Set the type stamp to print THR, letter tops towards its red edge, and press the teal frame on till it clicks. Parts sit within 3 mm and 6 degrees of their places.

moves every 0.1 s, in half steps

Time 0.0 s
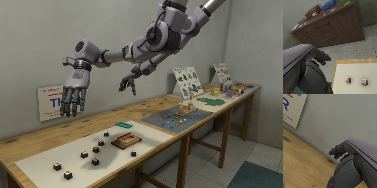C514 R479574561496600500425497566096t515488623i526605624m505606625r484606622l460602603e554477513 L436559428497600503508497600096t515512623i526395624m505394625r484394622l460398603e512496417

hold
Lm500502500
Lm500519499r501511501l501502501
Lm500544485r504542494l505524507
Lm500555462r505563467l511553495
Li500501500m500541456r503550448l512560467
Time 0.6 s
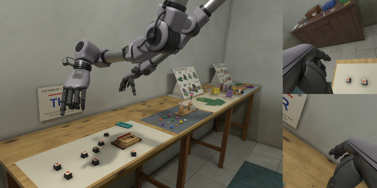C514 R479574561496600500425497566096t515488623i526605624m505606625r484606622l460602603e554477513 L436559428497600503508497600076t515512623i526395624m505448599r489450602l469440606e512496417

Lm500517469r501522458l507538454
Lr500504479l501510466
Li500499500m500501494r500501493l499498485
Li500501501m500500496r500500495l500499494
R505498510502502500500 L500500500500498502500t500497501i499508501
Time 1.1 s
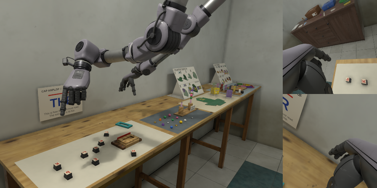C514 R479574561496600500425497566096t515488623i526605624m505606625r484606622l460602603e554477513 L436559428497600503508497600071t515512623i526396625m505456575r489461567l473462561e512496417

R512496525504504502500 L502500500502494506500t500493501i499512501r500499498
R526492548508506505500 L504500500501488512500t500490501i499512500l500500499
R539488569512508505500 L504500500501482518500t500489501i499510500
R548482582516510505500 L504502500500478522500t500490500i499510500
R551478586517510507500 L504502502500476524500t500489500i499511500
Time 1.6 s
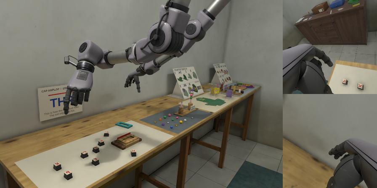C514 R488571577492599510430487570096t515488623i526605624m505606625r484606622l460602603e561482514 L436559428482598503494496600046t515497625i524415626m505456575r489460566l473462560e514496417

R558472585519510508500 L504502502500474524500t500489500i499510500
R560466583520510506500 L504502502498474526500t500489500i500504500
R560460577520508506500 L504500500496476524500t500501500i500501500
R561456573522506506500 L504502500496478522500t500490499i499513498m500500498r500500498l500500499
R561452565522506506500 L502502502497482516500t500501500i500502500m500500499r500501500l500501500
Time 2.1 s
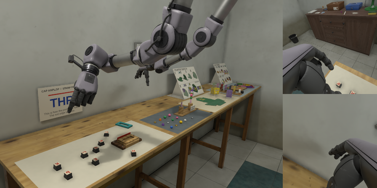C514 R503561599488595528436471571096t515488623i526605624m505606625r484606622l460602603e575489516 L436559428462592494473495596028t515485624i523428625m505456574r489460565l473462559e517497419

R558450559520504504500 L502500502497488512500t500498500r500500501l500500501
R547456546516504503500 L500498500498492506500t500495500i500501500r500500501l500500501
R532468531512502503500 Lt500498500i500498500m500500501
R519480516508500503500 L498500500
R508492507504500500500
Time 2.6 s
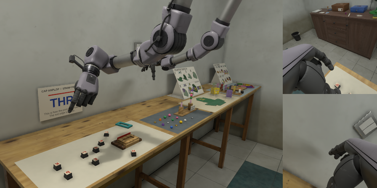C514 R513552608486591539438461569096t515488623i526605624m505606625r484606622l460602603e586493517 L436559428459591491469495595028t515483624i523424625m505456574r489460566l473463560e517496421

hold
hold
hold
B499500497
B498499488
B496499476
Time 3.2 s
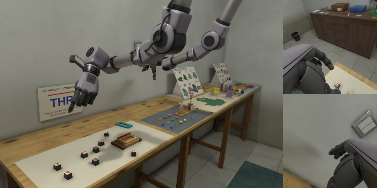C514 R515552609487591539439461570096t515488623i526605624m505606625r484606622l460602603e587493517 L436559430459591492470495595029t515484625i523424625m505456574r489460566l473463560e517496421

B493498464
B491498454
B489497444
B488497436
B487497429
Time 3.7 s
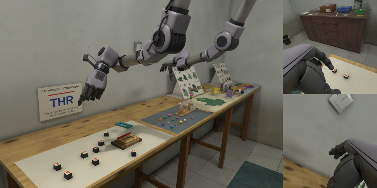C514 R555552616495591541455461580096t515488623i526605624m505606625r484606622l460602603e609493510 L442559457458591500490495599029t515484625i523424625m505456574r489460566l473463560e519496433

B486497424
B485496419
B485496419
B485496420
B485497421
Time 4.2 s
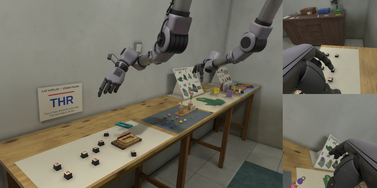C514 R607552612506591541477461589096t515488623i526605624m505606625r484606622l460602603e630493498 L457559488459591511516495599029t515484625i523424625m505456574r489460566l473463560e525496444

B486497427
B487497433
B489497442
B491498451
B493498461
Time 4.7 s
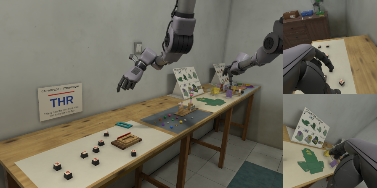C514 R652552598515591538499461592096t515488623i526605624m505606625r484606622l460602603e647493481 L476559512463591520539495592029t515484625i523424625m505456574r489460566l473463560e532496453

B495498472
B497499483
hold
hold
hold
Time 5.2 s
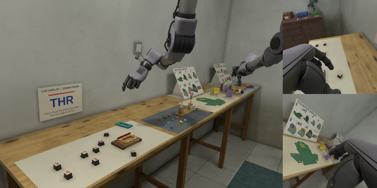C514 R661552593517591537504461592096t515488623i526605624m505606625r484606622l460602603e650493476 L481559517464591522544495590029t515484625i523424625m505456574r489460566l473463560e534496455

hold
hold
R500504500 L500504500
R500516500e500516500 L500516500e500516500
R500528500e500532500 L500528500e500532500
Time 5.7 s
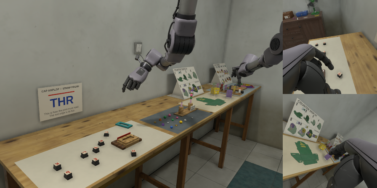C514 R661554593518591537504461592096t515488623i526605624m505606625r484606622l460602603e651494477 L482562517464591522544495590029t515484625i523424625m505456574r489460566l473463560e534497455

R500542500e500542500 L500540500e500542500
R500550500e504542504 L500548500e500542502
R500552500e506540504 L500552500e500542502
R500548500e504540502 L500546500e500542502
R500546500e502542502 L500546500e500542500
